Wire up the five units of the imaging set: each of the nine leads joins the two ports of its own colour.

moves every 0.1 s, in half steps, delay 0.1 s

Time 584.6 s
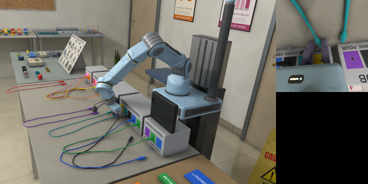C522 R480656548528594520442500582015e523550534

hold
hold
hold
hold
hold
R498492500
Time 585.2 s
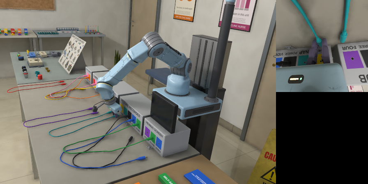C522 R480656548528594520442500582011e523550534

R496480499
R493460495500502500500
R491444491500504500500
R492440483500508500500
R496444470500510500500
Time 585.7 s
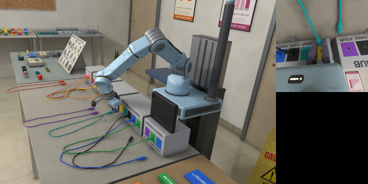C522 R478645546529594519445500584011e526544537

R506466455500510500500
R517488443500508500500
R527512458500506500500
R528526482500504500500
R522524497
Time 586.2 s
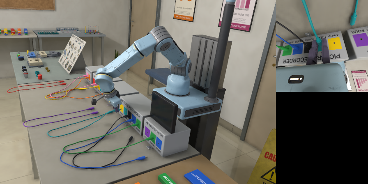C522 R483643536530594517451500587011e531544533

R514516502
hold
hold
hold
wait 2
R502502504
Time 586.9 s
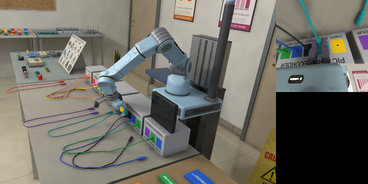C522 R485645536530594517451500587011e532544533

R507502505
R511502507
R511500507
R511500507
R513500506
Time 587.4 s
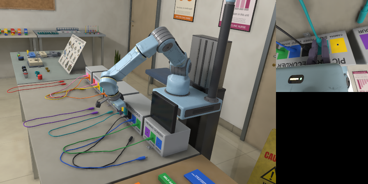C522 R487645538530594517451500587011e533543533

R515500510
R518500512
R520502512
R520502512
R517502510
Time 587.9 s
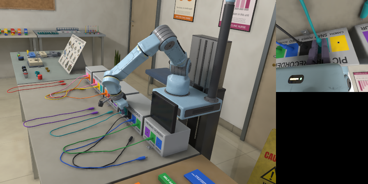C522 R490645539529595516451500587011e536541533

R515502510
hold
hold
R509502505
R502502502
R500502500
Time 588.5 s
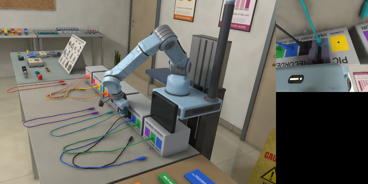C522 R490645539529594516451500587011e535541533

R498502498
hold
hold
R496500499500500500513
hold
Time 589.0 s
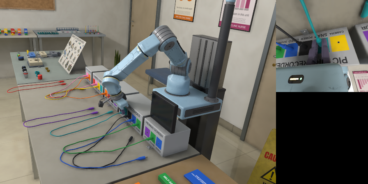C522 R490645539530594517451500587012e535542533

hold
hold
hold
hold
R496490501
R488482503498496502500
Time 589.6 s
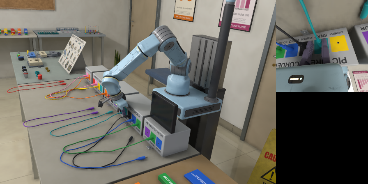C522 R489645539530594517451500587025e535542533

R470478518497490504500
R450480533497486504500
R432488549495482507500
R427500558495478507500
R434508553497480506500
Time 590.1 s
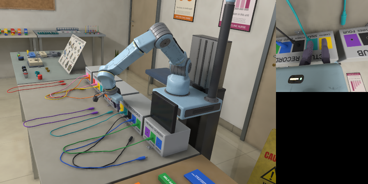C522 R477641548524596517441501580025e526539539

R449510541497486504500
R467506526
R480502517500498502500
R493502507
hold
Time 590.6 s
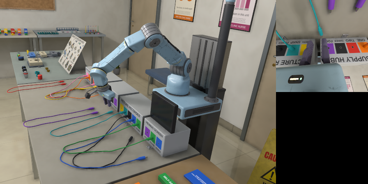C522 R466642556519597517433500575025e520541543

hold
hold
hold
R502506502
R505514505
R509528509500502500500
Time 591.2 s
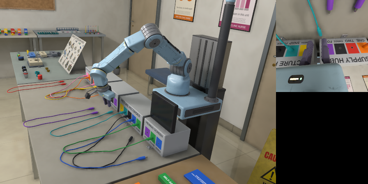C522 R467644557519597517434500575025e520542543

R513540510
R513544510
R509542509
R505534505
R502522502
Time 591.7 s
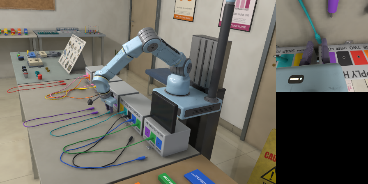C522 R470655559519597517434500575025e517547541

R502512500
hold
hold
R500500500500500500476
hold
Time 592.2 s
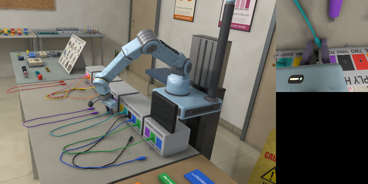C522 R470656559519597517434500575024e516548541

hold
hold
hold
hold
hold
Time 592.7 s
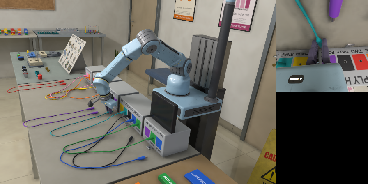C522 R470656559519597517434500575012e516548541

hold
R500490500
R500476500
R500454500
R498440502
R488438516500504500500
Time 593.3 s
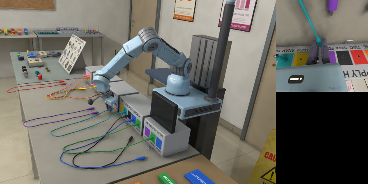C522 R470649559519597517434500575012e520542542

R478450533500506498500
R463470557500508498500
R453488575500510500500e453498544
R448498583500510500500
R445500588500510500500
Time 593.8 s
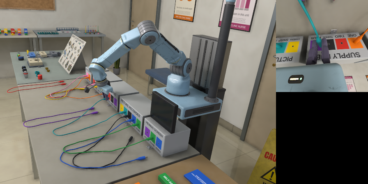C522 R461640573521597515440500580012e511539553

R443500590500510502500
R443500592500510502500
R445500592500510500500
R445502590500512500500
R450502583500510500500
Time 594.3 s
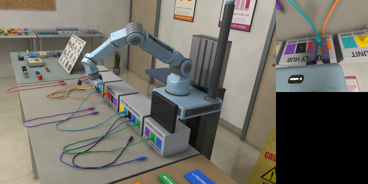C522 R446640598522597513448501585012e496545568

R455504578502506500500
R478516561
R498526545
R509524525
R512516513
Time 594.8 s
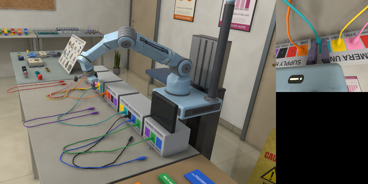C522 R439644615523596513451500587012e489551577

hold
R502502500
hold
hold
hold
R504500501
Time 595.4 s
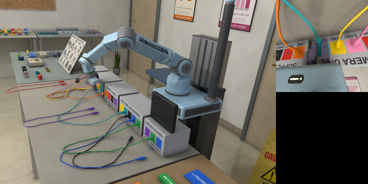C522 R440645616523596513451500587012e489551577

R510502503
R510502503
R511500505
R511500507
R513500508
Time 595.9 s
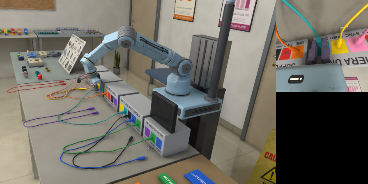C522 R443646617523597513451500587012e489549577

R515500508
R521500509
R522502511
R522502511500502498500
R517502510
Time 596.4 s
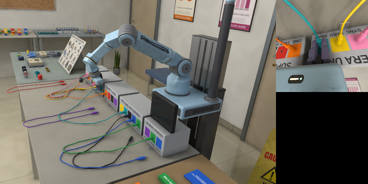C522 R446645619521597513451500587011e491547577

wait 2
R509502505
R504502499
R500502498
R498502498
hold
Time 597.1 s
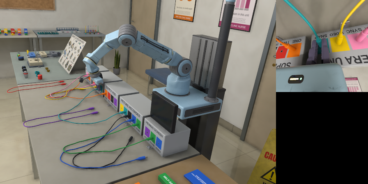C522 R446646619523596513451500587012e490548577

hold
R498500498500500500512
hold
hold
hold
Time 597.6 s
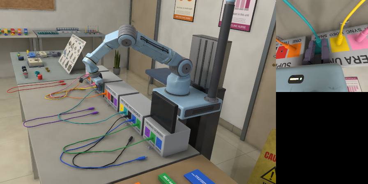C522 R445646619523596513451500587024e490548577

hold
hold
R496492497
R495482491
R503474473498498502500
R512474450498496500500
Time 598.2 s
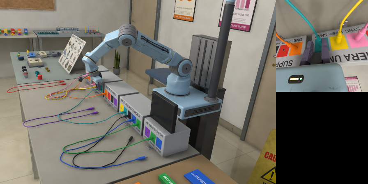C522 R445642617522597513451500587024e492546576

R526484422500490500500
R535496411500486500500
R541500406500484500500
R540500404500484500500
R542500404500482498500
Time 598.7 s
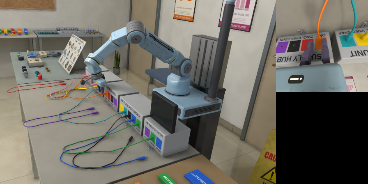C522 R454640592520597515440500580024e504540561

R542500402500482498500e551484453
R540500402500482500500
R542500402500484500500
R542500400500484500500
R542500402500482500500
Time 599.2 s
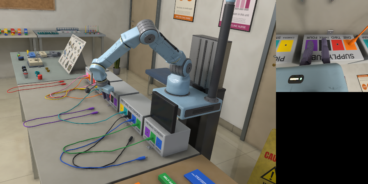C522 R465640565518597519428500569024e518538547

R540500402500482500500
R540500404500484500500
R542502402500484500500
R540502402500482500500
R540500402500482500500
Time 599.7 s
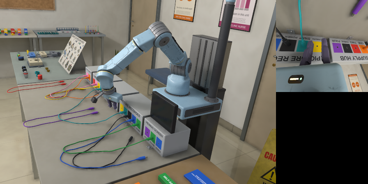C522 R477640538514597522417500556024e532539536

R542500402500482500500
R542500402498484500500
R542500400498482500500
R542500402500482500500
R539502406500484500500
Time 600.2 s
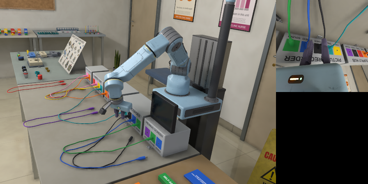C522 R488640511510597524409500541024e543544528

R537502409500488500500
R537504411500492500500
R533506425
R523508445
R515506462
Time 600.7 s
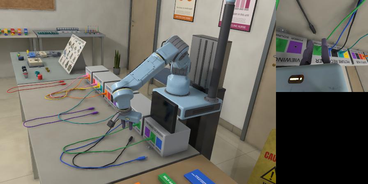C522 R497642489509597524406500535024e549552521

R509504477
R505502491
R502500498
hold
hold
hold
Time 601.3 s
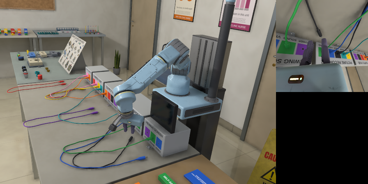C522 R498642486509597524406500535024e549554520

R501506504502498498500
R503514508504496498500
R508528515508494497500
R512538519512494497500
R512544517510496497500
R510544513506496497500
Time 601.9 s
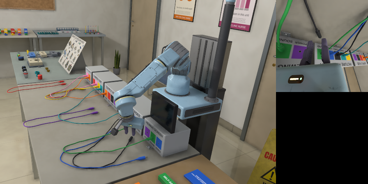C522 R500649490510595531405500531024e549559518

R505534509
R501522504
R500512502
hold
hold
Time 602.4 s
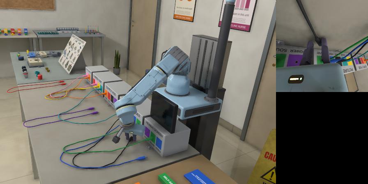C522 R501656491511594532405500530024e549562517

R500500500500500500476
hold
hold
hold
hold
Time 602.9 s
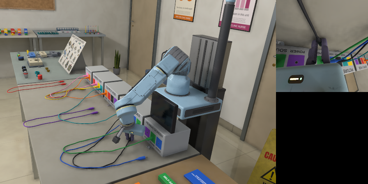C522 R501656491511594532405500530012e549562517

hold
hold
hold
R500492500
R500480500
R500460500
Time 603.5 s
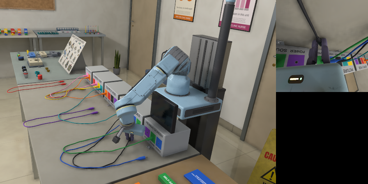C522 R501655491511594532405500530011e549561518

R498444502
R494440513500502500500
R487446526500504500500
R474466550500512500500
R464488569502520500500
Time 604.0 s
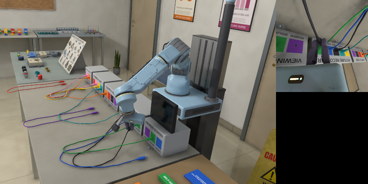C522 R499641496511594532405500532011e549550522

R460500580500524500500
R456502586500526500500
R457502588500528500500e457480528
R457504588500528500500
R456502586500528500500
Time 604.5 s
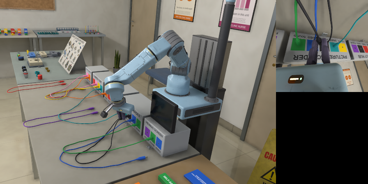C522 R488641519519594528416500555011e539544529

R455504588502528500500
R455504588500528500500
R455504590500528500500
R455502588500528500500
R455504586500528500500
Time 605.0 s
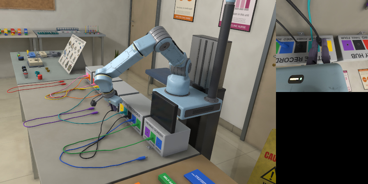C522 R476642543526594522434500575011e526543537

R455504588500528500500
R456502586500524500500
R460502582500516500500
R463504577
R478508563
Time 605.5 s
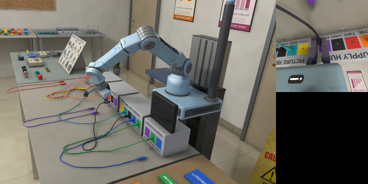C522 R464642567530594516451501587011e511545548

R492512549
R504512530
R510510515502502500500
hold
R502502500500500500500
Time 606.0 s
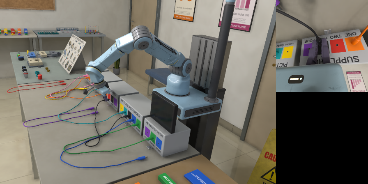C522 R463645577530594517451500587011e509546550

hold
hold
hold
R506498503
R511498505
R513500506
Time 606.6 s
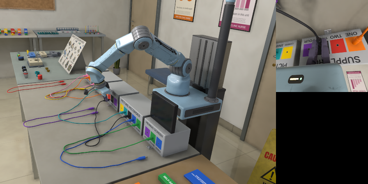C522 R464645577530594517451500587011e509545550

R511500507
R511500507
R511500507
R515500508
R517500510
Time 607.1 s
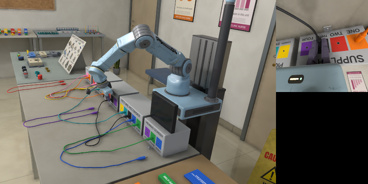C522 R467645578530594516451500587011e511543550

R520500512
R517500510
R517502510
R517502510
hold
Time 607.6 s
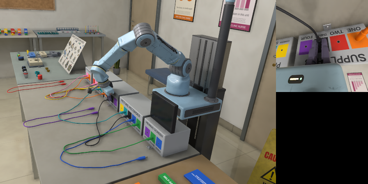C522 R468645579528595516451500587011e511542550

hold
R509504505
R502502502
R498502498
hold
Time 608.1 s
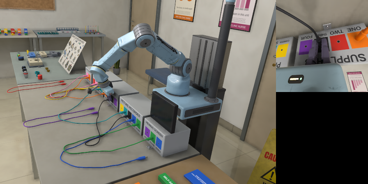C522 R468645579530594517451500587011e511543550

R496502499
hold
hold
R496502499500500502513
hold
hold
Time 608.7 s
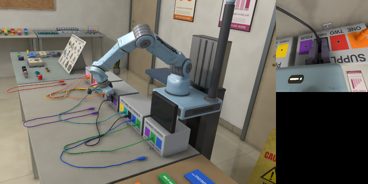C522 R468645579530594517451500587018e511543550

R500500498
hold
hold
R496492499498500500500
R491484495
R480478482498500502500
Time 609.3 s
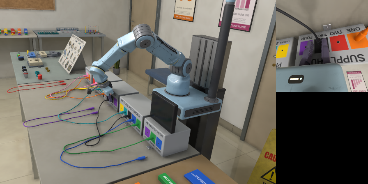C522 R467644579530594516451500587024e511543550

R465478464499498504500
R453488444497496506500
R447498430497498506500
R446504426497498506500
R449506432497498504500
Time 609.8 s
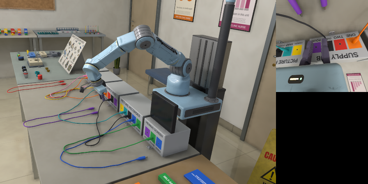C522 R455641565525596515449500586024e510547547

R458506443497498504500
R468508458
R478506471498498502500
R486504484
R495502493
